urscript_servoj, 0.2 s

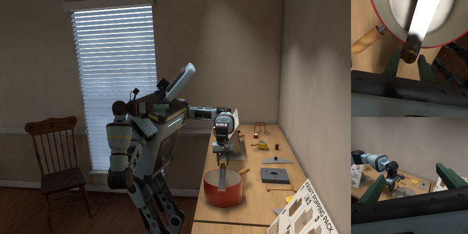R joints 60 63 50 140 -70 87 9, 255 -320 525, 81 58 -7, 57 -74 35, 110. L joints 109 5 -88 86 -91 93 10, 456 -45 150, 1 1 -100, -95 -32 -1, 38. Torso joints 466. Base. Camera 872 -1453 838, -43 86 -27, 90 43 -5
servoj([1.0444, 1.1026, 0.8688, 2.4451, -1.2166, 1.5236, 0.1582]) # right
rq_move(0) # right
servoj([1.8999, 0.0846, -1.5316, 1.4993, -1.5859, 1.6223, 0.1732]) # left
rq_move(166) # left
set_torso([0.466])
set_base([0.000, 0.000, 0.0000])

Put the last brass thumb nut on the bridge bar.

servoj([1.0446, 1.1022, 0.8700, 2.4453, -1.2158, 1.5244, 0.1586]) # right
servoj([1.9517, 0.0807, -1.4906, 1.4895, -1.5383, 1.6713, 0.1708]) # left
